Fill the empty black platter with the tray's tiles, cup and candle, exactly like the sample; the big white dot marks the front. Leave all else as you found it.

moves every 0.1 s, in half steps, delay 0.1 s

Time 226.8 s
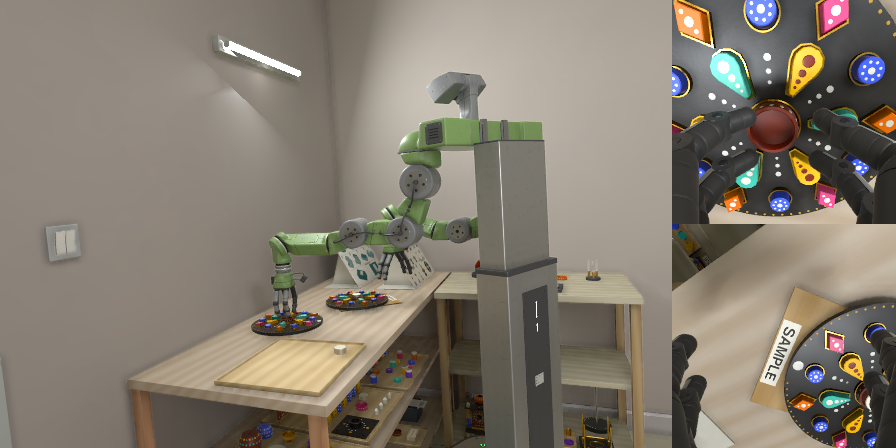C504 R556596742500600500421500439126t518426647i518574647m482574647r482426647e619550700 L447610672499600500472500404043t519529646i518471647m482471646r482529646e519541642

L540488399500522500500m500499501
L545490385500524498500r500501500
L550492380498524498500
L555494382498526498500
L561496384500526498500
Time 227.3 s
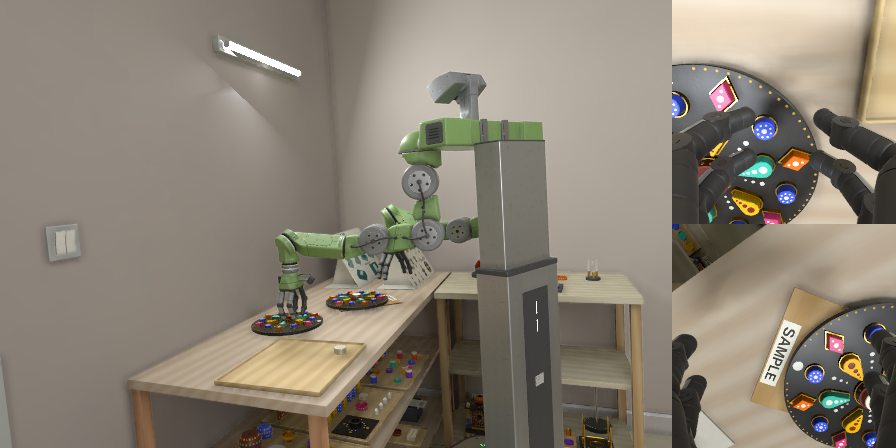C504 R556596741500600500421500439126t518426647i518574647m482574647r482426647e619550700 L458608645499600501454500411043t519529646i518471647m482470647r482530646e536546627

L566498388500526498500
L570502389498526500500
L573506390498526500500
L577510393498524498500
L580516397498524498500
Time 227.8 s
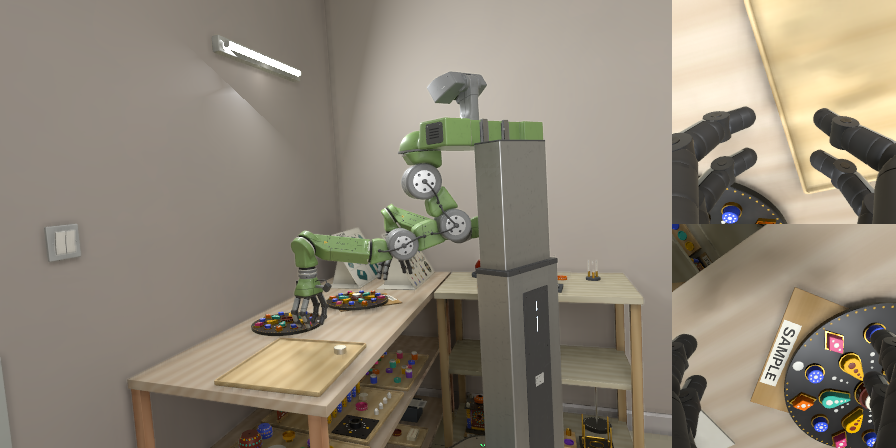C504 R556596741500600500421500439126t518426647i518574647m482574647r482426647e618550700 L476608614499600501434500425043t519529646i518470647m482470647r482530646e556550619

L576520408498524498500
L568524420498520498500
L553528439498514498500
L537528458498510498500
L521518480
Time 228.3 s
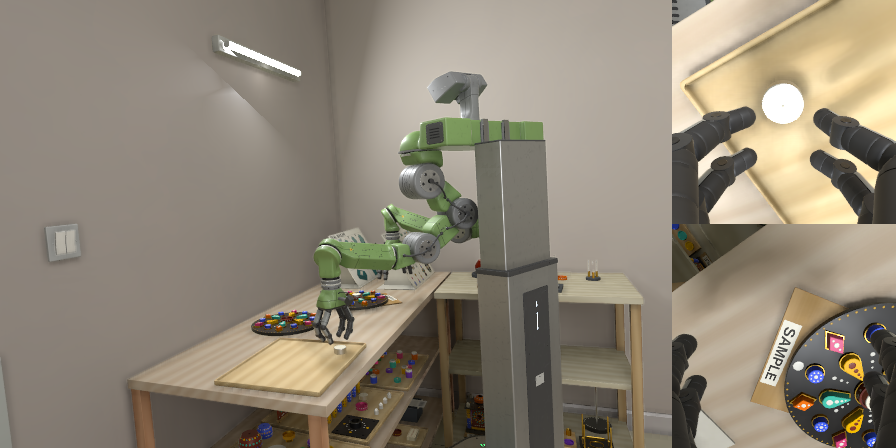C504 R556596741500600500421500439126t518426647i518574647m482574647r482426647e618550700 L493614593500600501421500438043t519529646i518470647m482470647r482530646e566554620

L507506493500502500500
hold
L502498500
L504500499t500498501i500503500m500503500r500498501
L504512499t500493501i500508500m500509500r500492501
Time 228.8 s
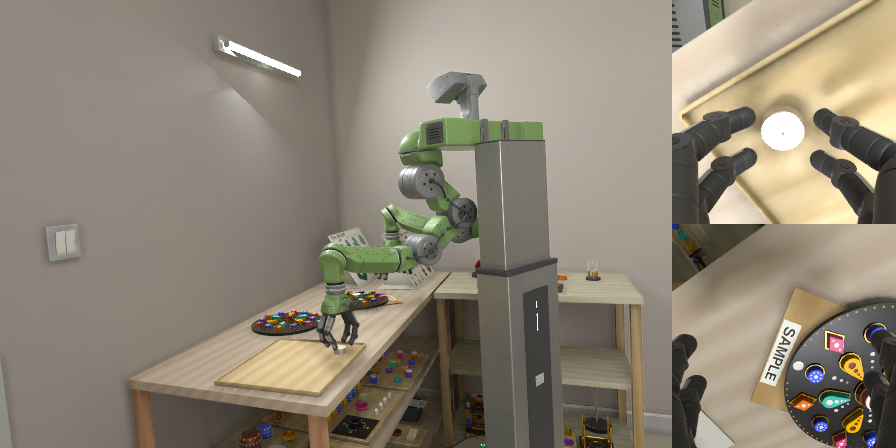C504 R556596741500600500421500439126t518426647i518574647m482574647r482426647e618550700 L495616591500600500420500440042t519529646i518471647m482471647r482530646e567555620

L504522499t500489500i500512500m500512500r500488500
L502516500t500496499i500505499m500506499r500494499
Lt500486495i500520493m500520493r500480493
Lt500497500i500503500m500503500r500497500
Lt500491498i500513496m500513496r500487496
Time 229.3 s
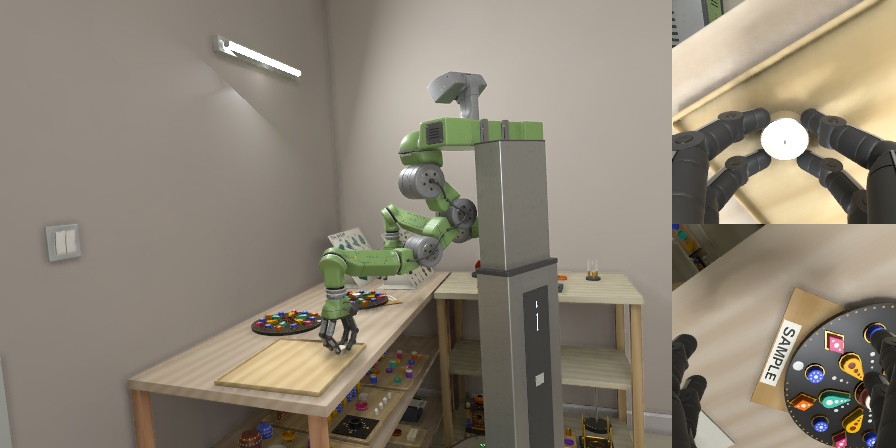C504 R556596741500600500421500439126t518426647i518574647m482574647r482426647e618550700 L495619591500600500420500440018t519517645i518484645m482485645r482517645e567556620

Lt499482492i500527487m500525488r500474487
Lt499476488i500535480m500533481r500466481
Lt499482491i500527486m500524487r500475487
Lt499486494i500522490m500517492r500482492
Re500498500 Lt498488495i500519492m500513494r500485494e500514500
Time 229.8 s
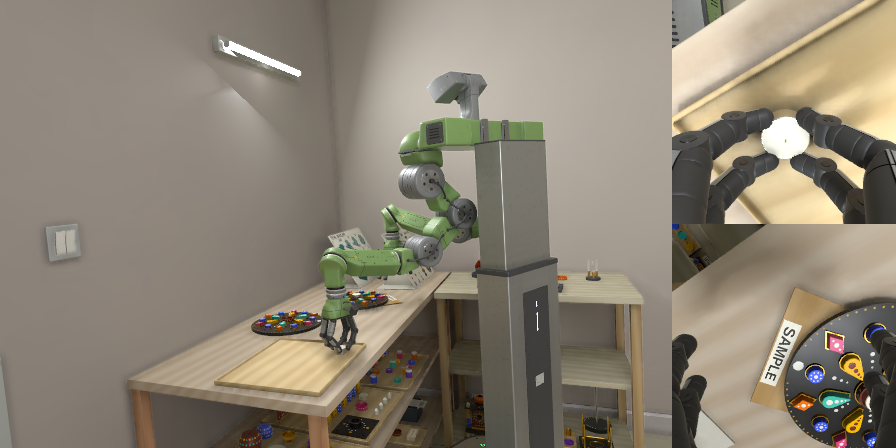C504 R556596741500600500421500439126t518426647i518574647m482574647r482426647e618550700 L495619591500600500420500440016t520516645i518484645m482489644r482513644e567556620

L504496499t498490496i500517493m500511495r500487495
L504484499t498491496i500516494m500509496r500489496
L498472502i500514495m500508497r500490496
L489468514t499491497m500507497
L477466531500502500500
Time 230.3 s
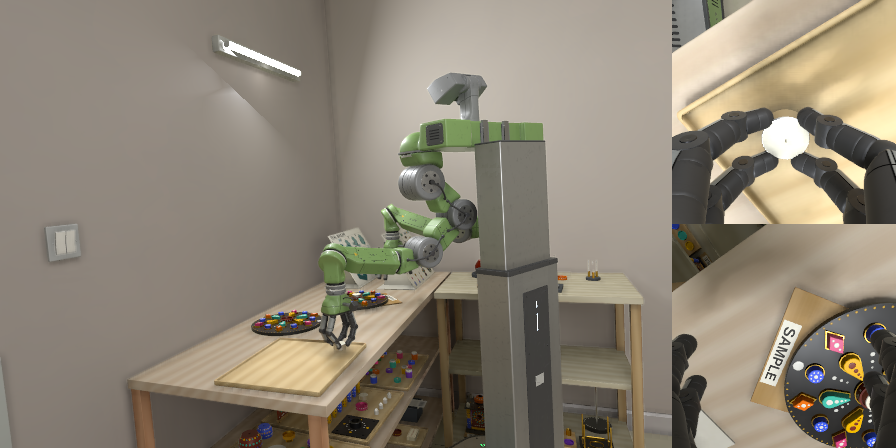C504 R556596741500600500421500439126t518426647i518574647m482574647r482426647e618550700 L494614593500600500420500439017t520517645i518484645m482488644r482514645e566556620

L459472551500504500500t499492497i500514495r500491497
L444478568500504500500i501513495
L433482584500506500500t498493497i501512495m501506498r501493497
L427484598500506500500m501505498
L426486604502506500500i501511495m501504498
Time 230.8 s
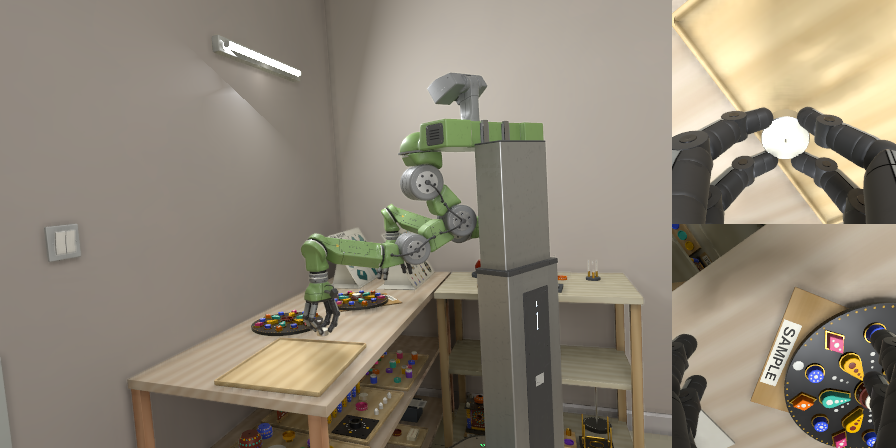C504 R556596741500600500421500439126t518426647i518574647m482574647r482426647e618550700 L478609613500600499418500443017t519517646i518484645m482488645r482514645e554552620

L429488605502506502500m501505498
L435490606502506502500t499492497i501513495m501507497r501492497
L440492609502506502500t499490496i501516493m501509496r501490496
L442496613500506502500t499489496i501517493m501510496r501489496
L447498616500506502500i501517493r501488496
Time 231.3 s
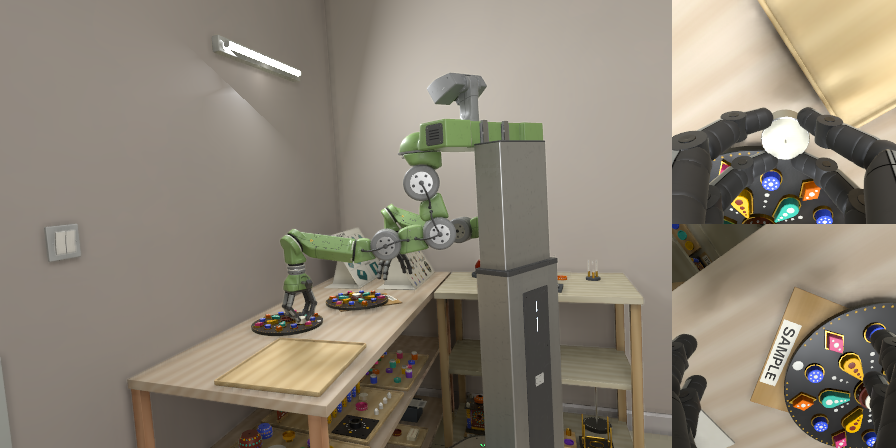C504 R556596741500600500421500439126t518426647i518574647m482574647r482426647e619550700 L459607643501600499415500448017t520517645i518484645m482488644r482514644e534548628

L451500617502506502500i501517493m501510496r501488495
L455504617502506502500
L462506607503506504500i501516494m501509497r501489496
L469506594503506504500t498490496i501515494m501508497r501490496
L477508572
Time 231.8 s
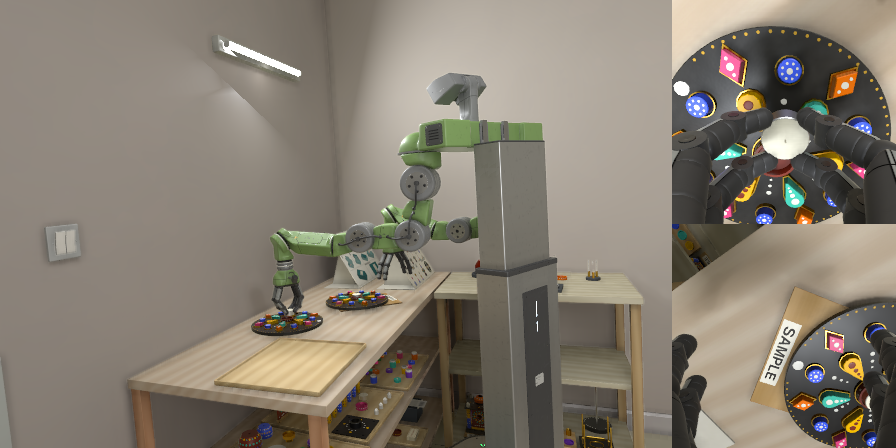C504 R556596742500600500421500439126t518426647i518574647m482574647r482426647e619550700 L447608674501600499412500453017t520517645i518484645m482488644r482514644e518542643

L485510548500502502500t498491496i501515494m501508497r501491497
L494508522
Li501514494m501507497r501491497
L502498498i501515494m501508497r501491496
Lt499490496i501516494m501509497r501490496
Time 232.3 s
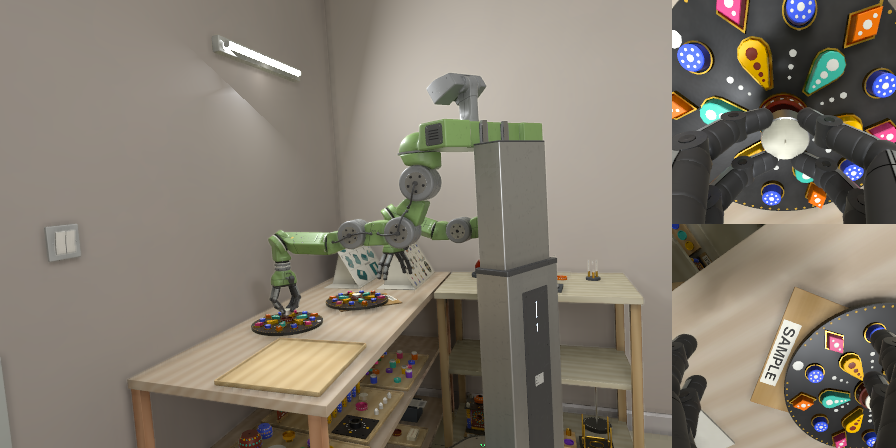C504 R556596741500600500421500439126t518426647i518574647m482574647r482426647e619550700 L445610680500600500411500454017t519517645i518484645m482488644r482514645e514541647

L502500500t499489496i501516494m501509497r501489496e496488501
Re498494502 L503508504i501517493m501509496r501489496e494492503
L501516506i501516493m501509496r501490496
L503520504t498490496i501516494m501508497r501490497
L502514502i501515494m501507498r501491497
